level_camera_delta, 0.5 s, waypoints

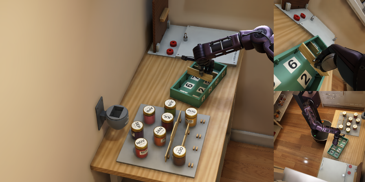R 245 1336 1624, -1 100 -3, 39 4 92, 1, tips 13 32 104, 18 47 105, 3 45 105, -11 42 102, -23 42 92. Base. Camera 1417, -3 66 75, 100 4 0

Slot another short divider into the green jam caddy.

R500502500500500500499t499503500i499498499m500500500r501498499l500500500 B500500500
